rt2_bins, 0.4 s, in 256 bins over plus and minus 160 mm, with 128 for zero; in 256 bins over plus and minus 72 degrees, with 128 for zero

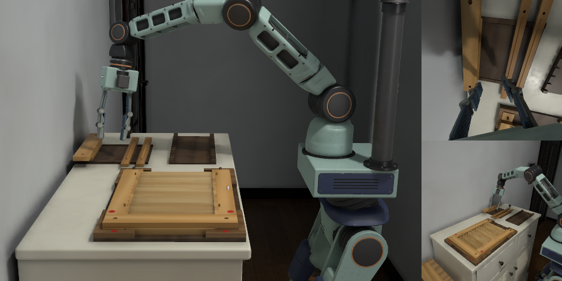R 646 -28 76, 13 18 -97, -91 -38 -19, 54. Base. Camera 389 1626 480, -1 -97 -25, -100 1 1

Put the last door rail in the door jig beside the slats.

0 163 99 128 120 127 101 155 128 128 128
